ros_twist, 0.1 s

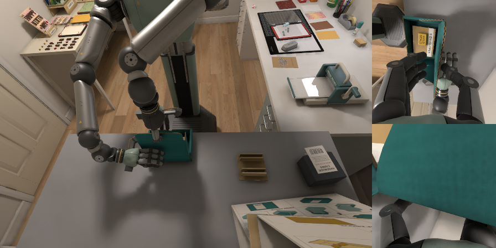R 668 -26 913, -1 91 -42, 3 42 90, 77, tips 0 -48 145, 23 47 147, 0 47 147, -23 47 147. L 614 13 1071, -2 0 -100, 100 2 -2, 29, tips 0 24 145, 23 -24 147, 0 -23 147, -23 -23 147. Base. Camera 981 195 1666, -56 -12 -82, -5 99 -11

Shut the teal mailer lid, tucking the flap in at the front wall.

right_twist: {linear: {x: 0.000, y: 0.000, z: 0.000}, angular: {x: 0.00, y: 0.00, z: 0.00}}
right_gripper: {position: 0.078}
right_thumb: {thumb_x: 0.000, thumb_y: 0.000, thumb_z: 0.000}
right_index: {index_x: 0.000, index_y: 0.000, index_z: 0.000}
right_middle: {middle_x: 0.000, middle_y: 0.000, middle_z: 0.000}
right_ring: {ring_x: 0.000, ring_y: 0.000, ring_z: 0.000}
left_twist: {linear: {x: 0.000, y: 0.000, z: 0.000}, angular: {x: 0.00, y: 0.00, z: 0.00}}
left_gripper: {position: 0.029}
left_thumb: {thumb_x: 0.000, thumb_y: 0.000, thumb_z: 0.000}
left_index: {index_x: 0.000, index_y: 0.000, index_z: 0.000}
left_middle: {middle_x: 0.000, middle_y: 0.000, middle_z: 0.000}
left_ring: {ring_x: 0.000, ring_y: 0.000, ring_z: 0.000}
cmd_vel: {linear: {x: 0.000, y: 0.000}, angular: {z: 0.00}}
